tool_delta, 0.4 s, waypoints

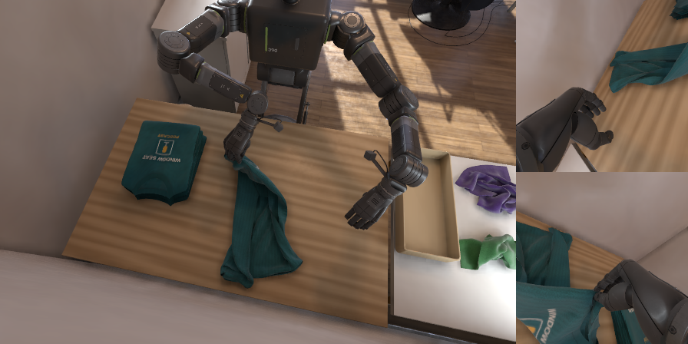R -80 868 434, -11 98 -14, -60 -18 -78, 0, tips 15 40 125, 22 52 126, 2 47 125, -13 47 122, -28 49 110. L 309 849 229, 0 100 1, 73 0 68, 40, tips 15 -19 125, 21 -74 125, 4 -74 125, -13 -75 121, -28 -76 110. Base. Camera 1070, -1 92 40, 100 1 0

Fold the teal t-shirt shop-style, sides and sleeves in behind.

R498500500500500500500t505537480i497475488m503490495r500500500l500500500 L502499499500500500501t501500500m500500500l500500500 B500501500
